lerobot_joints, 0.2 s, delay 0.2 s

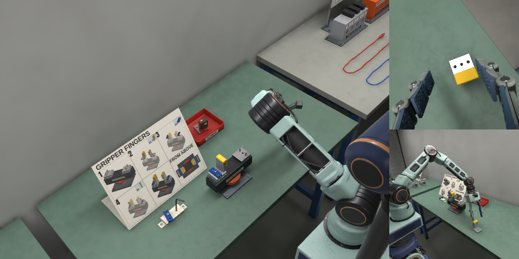R joints -15 54 -48 101 13 38 81, 454 -298 121, -17 -46 -87, -94 33 1, 70. Torso joints 427. Base. Camera -176 749 1426, 53 -43 -73, -68 -73 -6
{"j1.pos": -15.3, "j2.pos": 54.3, "j3.pos": -48.3, "j4.pos": 101.5, "j5.pos": 12.5, "j6.pos": 37.7, "j7.pos": 80.9, "grip.pos": 50, "t1.pos": 427.2, "forward.pos": 0.0, "left.pos": 0.0, "turn_left.pos": 0.0}

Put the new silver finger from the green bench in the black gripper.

{"j1.pos": -17.0, "j2.pos": 53.7, "j3.pos": -48.5, "j4.pos": 103.1, "j5.pos": 12.3, "j6.pos": 37.0, "j7.pos": 81.2, "grip.pos": 50, "t1.pos": 427.2, "forward.pos": 0.0, "left.pos": 0.0, "turn_left.pos": 0.0}
